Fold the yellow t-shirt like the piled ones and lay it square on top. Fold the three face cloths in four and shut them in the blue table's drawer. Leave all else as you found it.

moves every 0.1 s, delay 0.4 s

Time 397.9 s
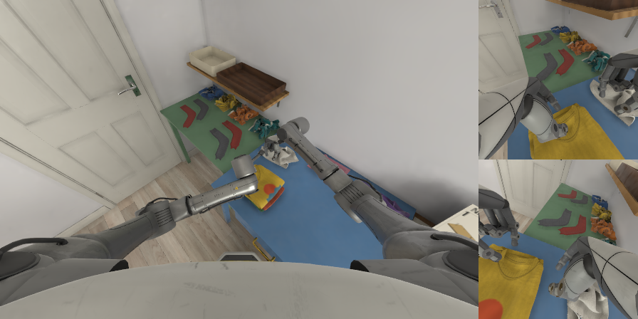C555 R541672379497595469442524578018t515527634i516574635m507547580r489544571e591620297 L516672361550586511559476423018t515473634i517426635m507453580r489456571e432633283 E500554

B523536418
B523535420
B522534423
B520532428
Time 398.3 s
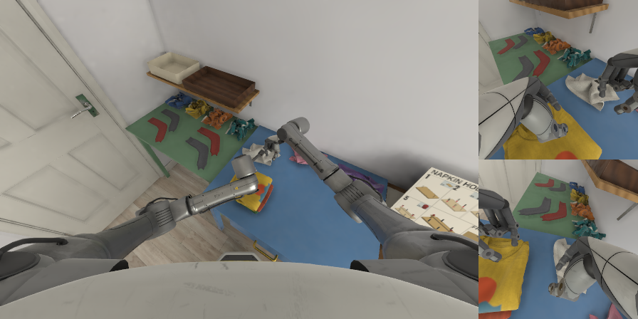C555 R541672379497595469442524578018t515527634i516574635m507547580r489544571e591620297 L516672360550586511559476423018t515473634i517426635m507453580r489456571e432633283 E500554

B518530435
B516526442
B514522450
B511518458
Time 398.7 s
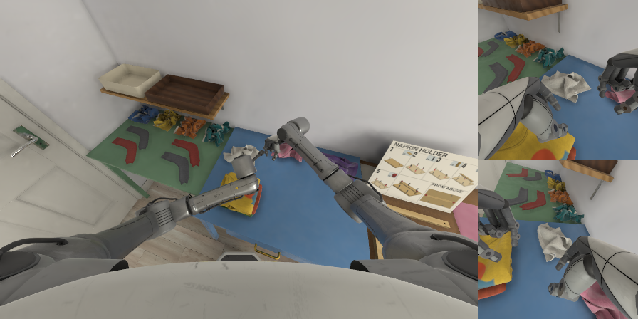C555 R541672379497595469442524578018t515527634i516574635m507547580r489544571e592620297 L516673360550586511559476423018t515473634i517426635m507453580r489456571e433633283 E500554

B508515468
B505510479
B503505490
hold
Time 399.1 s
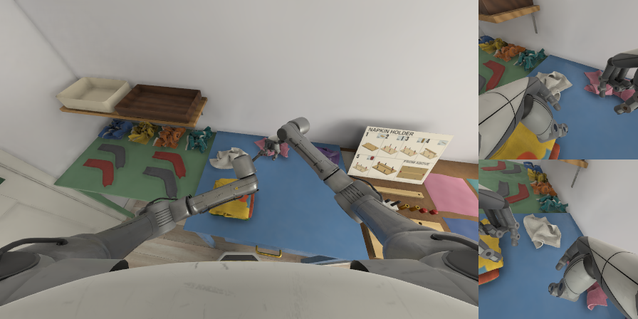C555 R542672379497595469442524578018t515527634i516574635m507547580r489544571e592620296 L516672360550586511559476423018t515473634i517426635m507453580r489456571e433633284 E500554

hold
R490497506503494500500 L494493501501503504500
R478495513507488501500 L488487504502507508500
R472493517508485501500 L484485506503508509500t500497500i500502500
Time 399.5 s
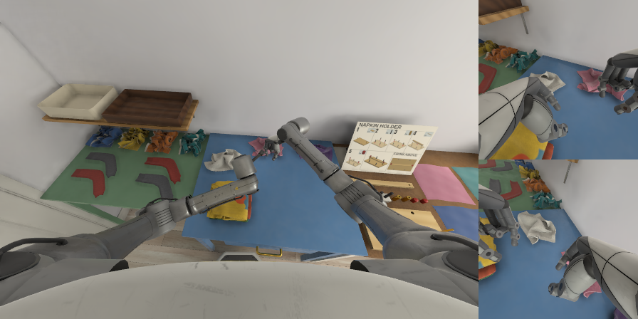C555 R541672379497595469442524578018t515527634i516574635m507547580r489544571e592620295 L516672360550586511559476423018t515473634i517426635m507453580r489456571e433633285 E500554

R472494516508485501500 L484486506503508509500t500500501i500500501
R474492517508485501500 L485485504502508510500t500497500i500502500
R474493516508485501500 L486484504502508510500t500501500i499500500
R475493515509485501500 L486485504503508509500
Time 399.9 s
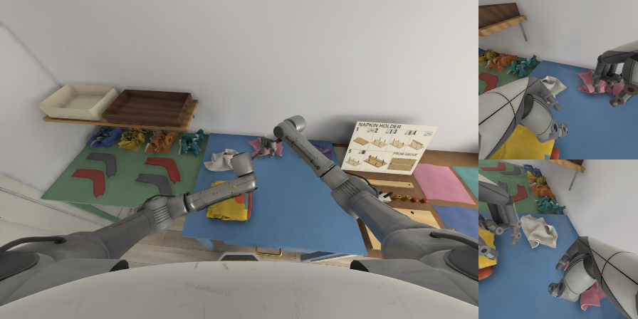C555 R536671383500597474433519572018t515527634i516574635m507547580r489544571e589619298 L512669362544589510555481419018t515473634i517426635m507453580r489456571e430632288 E500554

R475494515509486501500 L486485504503508509500i500499500e487486515
R474494515508486501500 L486486504502508510500e487485516
R475493516508485501500 L485485505502508510500
R475493516508485501500 L485486505502508509500
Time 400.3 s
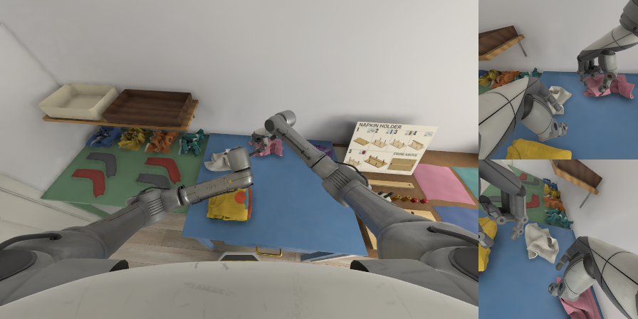C555 R525669391503599486418511557018t515527634i516574635m507547580r489544571e582614305 L506664364533594509547492412016t515472634i516427635m507453580r489456571e426628293 E500554

R475493516508486501500 L486485504502508509500
R475494515508485502500 L486485504503508510500
R477494514508486502500 L487486503503507509500
R486495508505492501500 L492492502501504505500
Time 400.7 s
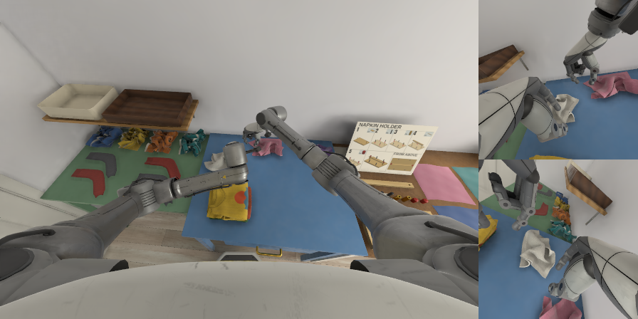C555 R515667399504600498408504538018t515527634i516574635m507547580r489544571e574609312 L500658366520598509537501407018t515473634i517426635m507453580r489456571e420622298 E500554

R495497502502497500500 L498496500500502502500
hold
hold
hold
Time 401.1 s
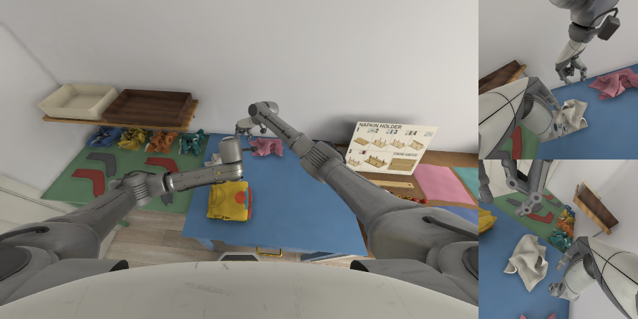C555 R505665406501600509402499519018t515527634i516574635m507547580r489544571e564602319 L494653368509599512526509404018t515473634i517426635m507453580r489456571e415617302 E500554

hold
hold
R501499498
L501500499
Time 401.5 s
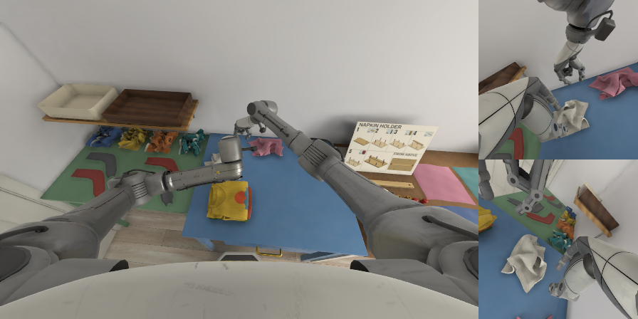C555 R504665406501599510402499518018t515527634i516574635m507547580r489544571e562601320 L493652368508599511525509404018t515473634i517426635m507453580r489456571e415616303 E500554

hold
hold
hold
R500500498 L500500499
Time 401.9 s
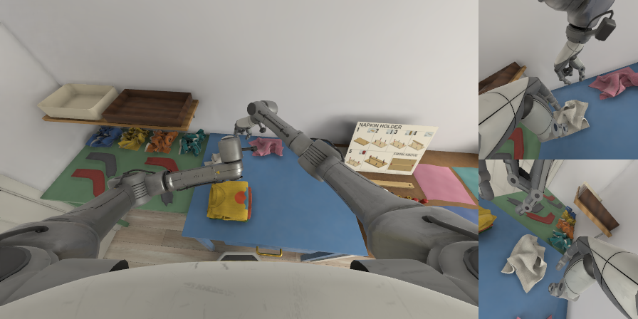C555 R504665406501599510402499518018t515527634i516574635m507547580r489544571e562601320 L494652368508599511525509404018t515473634i517426635m507453580r489456571e415616303 E500554

R500505498e496504502 L500505499e500504502
R500513498e496512502 L500513499e500512502
R500520498e495518502 L500521499e500519501
R500525499e493518502 L500525499e501522499
R500524499e494518502 L500525499e501522499
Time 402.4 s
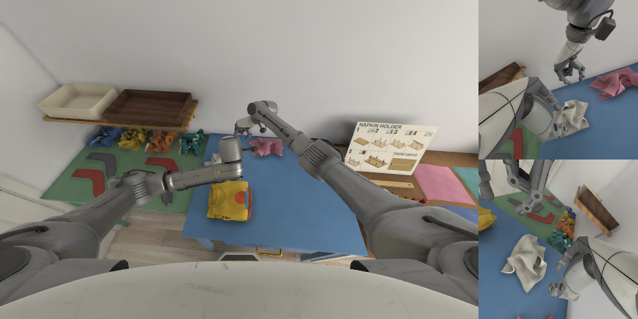C555 R504665406501599510402499518018t515527634i516574635m507547580r489544571e562601320 L494653368508599511525509404018t515473634i517426635m507453580r489456571e415616303 E500554

R500522498e495519502 L500523499e501522500
R501519498e496519502 L500520499e501521501
R501520498e496519502 L500520498e500521501
R500520498e496519502 L500520499e500521501
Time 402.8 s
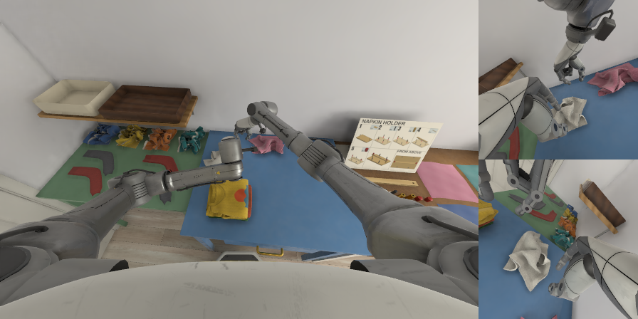C555 R504666406501599510402499518018t515527634i516574635m507547580r489544571e561601320 L494654368508599511525509404018t515473634i517426635m507453580r489456571e415616303 E500554

R500520498e496519502 L500521499e501521501
R500519499e496519502 L500520499e501521501
R501519499e497519502 L500519499e501521502
R500515498e499520502 L500515499e500520503
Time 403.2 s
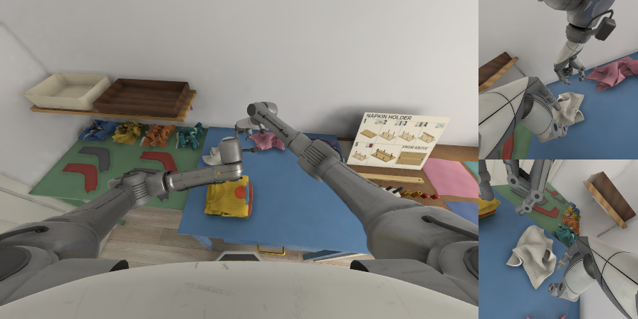C555 R504667406501599510402499518018t515527634i516574635m507547580r489544571e561601320 L494654368508599511525509404018t515473634i517426635m507453580r489456571e415617303 E500554

R500508498e499512501 L500509499e500513502
Le501504501
hold
hold
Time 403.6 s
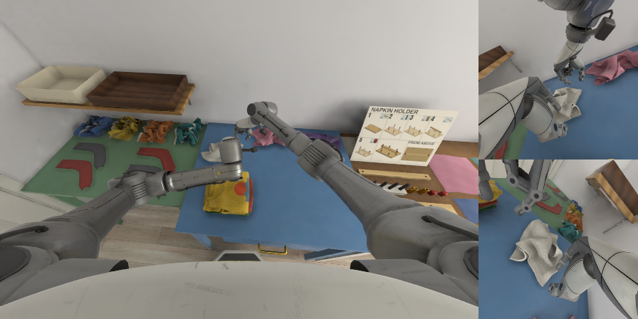C555 R504666407501599510402499518018t515527634i516574635m507547580r489544571e562601320 L494654368508599511525509404018t515473634i517426635m507453580r489456571e415616303 E500554

hold
hold
R498499499501498500500 L501495502
R495499499502496499500 L501489504
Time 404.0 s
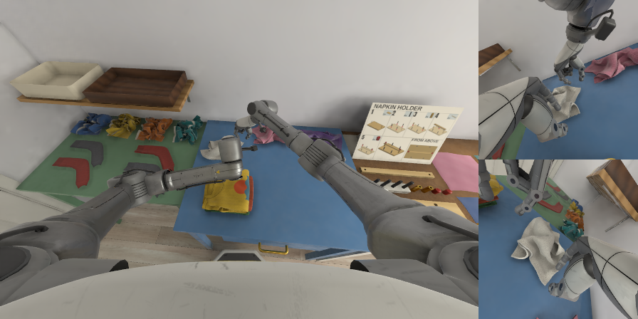C555 R504665407501599510402499518018t515527634i516574635m507547580r489544571e562600320 L494652368508599511525509404018t515473634i517426635m507453580r489456571e415616303 E500554

R493499499503494499500 L501487505
R494499499503494499500 L500488504
R497499499 L500492502
hold
